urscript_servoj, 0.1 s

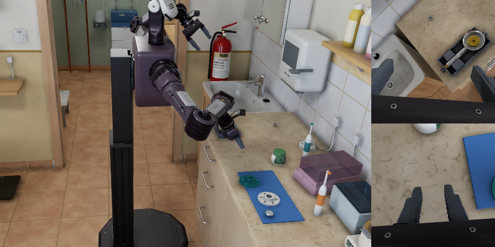R joints 45 70 -61 134 -66 -51 -40, 434 -230 103, 58 -4 -82, -6 -100 0, 31. L joints 66 105 1 144 -83 37 -80, 337 270 448, 64 -22 -73, -64 -68 -36, 110. Torso joints 806. Base. Camera -139 -1762 997, 17 88 -45, 98 -17 5
servoj([0.7804, 1.2157, -1.0727, 2.3415, -1.1507, -0.8866, -0.7008]) # right
rq_move(184) # right
servoj([1.1585, 1.8256, 0.0186, 2.5051, -1.4498, 0.6447, -1.3948]) # left
rq_move(0) # left
set_torso([0.806])
set_base([0.000, 0.000, 0.0000])

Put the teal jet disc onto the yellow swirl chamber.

servoj([0.7229, 1.3817, -1.0654, 2.3438, -1.0047, -0.8598, -0.7268]) # right
servoj([1.1561, 1.8264, 0.0204, 2.5052, -1.4492, 0.6441, -1.3943]) # left
